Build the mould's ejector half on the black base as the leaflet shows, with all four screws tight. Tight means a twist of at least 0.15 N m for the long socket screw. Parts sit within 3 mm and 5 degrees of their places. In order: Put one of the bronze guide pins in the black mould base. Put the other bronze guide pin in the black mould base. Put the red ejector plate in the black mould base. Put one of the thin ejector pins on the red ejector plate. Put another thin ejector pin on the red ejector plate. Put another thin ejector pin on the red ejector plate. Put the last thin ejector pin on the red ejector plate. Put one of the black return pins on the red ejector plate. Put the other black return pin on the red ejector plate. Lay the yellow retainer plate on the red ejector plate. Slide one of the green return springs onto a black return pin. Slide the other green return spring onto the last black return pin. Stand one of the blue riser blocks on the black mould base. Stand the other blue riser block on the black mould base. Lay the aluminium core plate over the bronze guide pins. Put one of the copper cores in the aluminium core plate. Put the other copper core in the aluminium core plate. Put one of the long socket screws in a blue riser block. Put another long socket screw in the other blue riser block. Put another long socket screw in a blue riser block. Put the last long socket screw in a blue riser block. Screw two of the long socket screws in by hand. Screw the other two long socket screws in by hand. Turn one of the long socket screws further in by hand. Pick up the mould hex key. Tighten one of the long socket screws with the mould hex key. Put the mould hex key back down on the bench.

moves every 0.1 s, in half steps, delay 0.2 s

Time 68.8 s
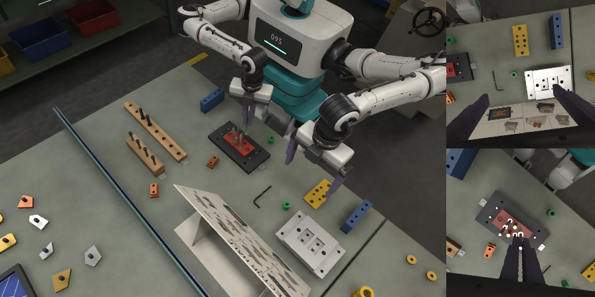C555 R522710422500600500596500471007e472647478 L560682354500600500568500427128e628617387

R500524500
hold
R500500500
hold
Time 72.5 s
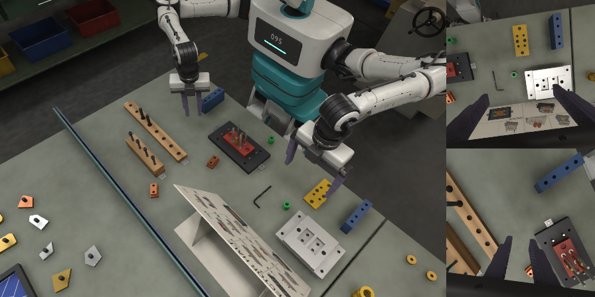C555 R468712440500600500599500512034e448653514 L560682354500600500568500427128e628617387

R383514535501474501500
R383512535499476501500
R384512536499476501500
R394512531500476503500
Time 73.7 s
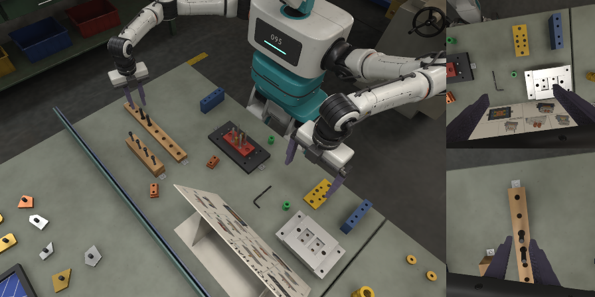C555 R418721455500600500588500547034e445658525 L560682354500600500568500427128e628617387

R504540498
R503544500
R501538499500498500466
R500524500
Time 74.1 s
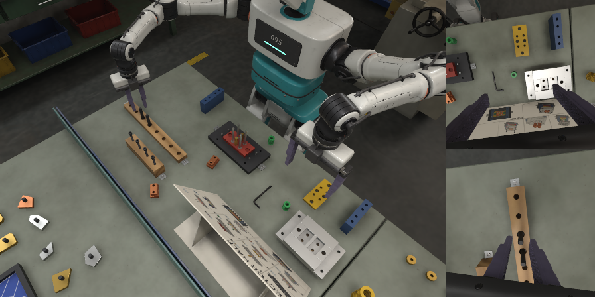C555 R419726455500600500588500547034e445660526 L561682354500600500568500427128e628618387

hold
hold
hold
hold
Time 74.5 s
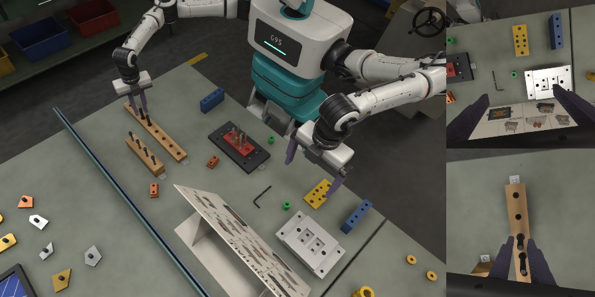C555 R419730455499600500588500548011e445661526 L560682354500600500568500427128e628618387

R500496500
R500478500
R500458500
R500446500
R500442500
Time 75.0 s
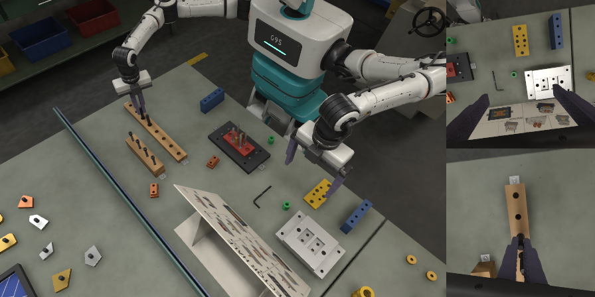C555 R419727455499600500588500548011e445659526 L560682354500600500568500427128e628618387

R500442500
R501442499
R504442498e502468491
R510444498
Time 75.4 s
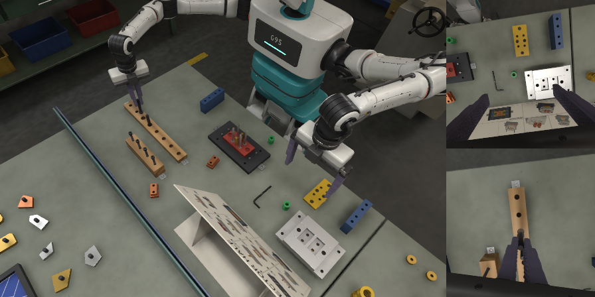C555 R419715455499600500588500548011e446655525 L560682354500600500568500427128e628618387

R534458492
R564478485
R596498476
R617512471500500497500e501504493
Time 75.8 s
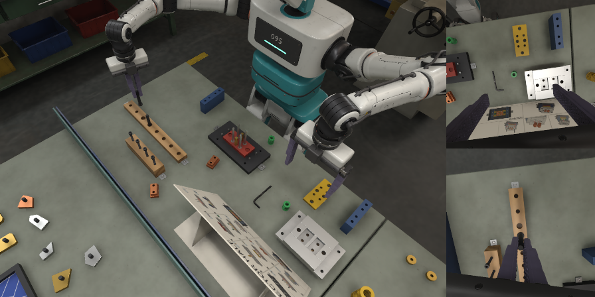C555 R424705454499600500588501548011e446650525 L560682354500600500568500427128e628617387

R626520470e503502481
R627520469e505504470
R627520469e509502457
R627520469e513498450
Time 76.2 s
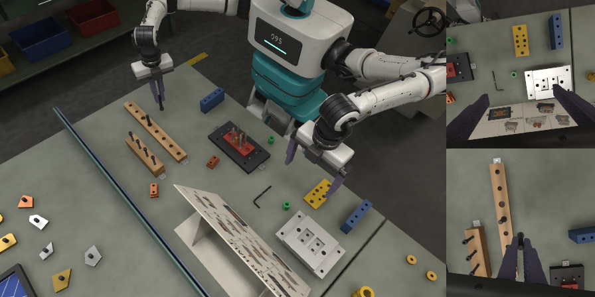C555 R449707448499600500588501548011e447651521 L560682354500600500568500427128e628617387

R626520470
R627518469
R627518469
R624520469
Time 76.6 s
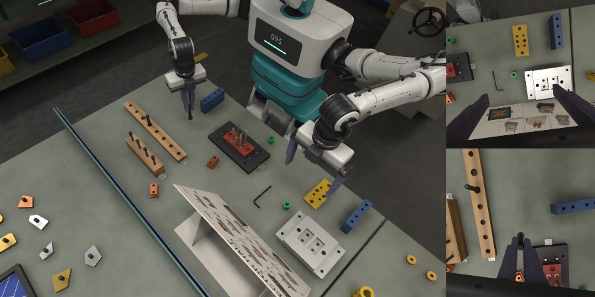C555 R476712440499600500588501548011e450651508 L560682354500600500568500427128e628617387

R613520472
R598522477e536500441
R561526485e525504463
R528528493
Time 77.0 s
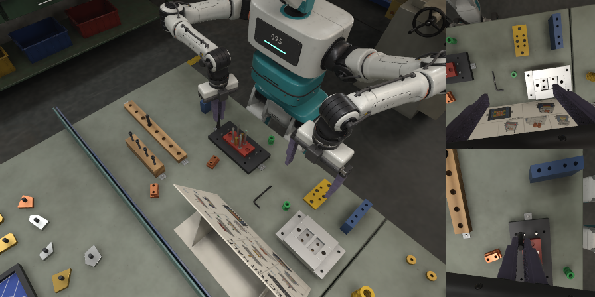C555 R502716434499600500588501548011e458652492 L561682354500600500568500427128e628617387

R508520497
hold
hold
hold
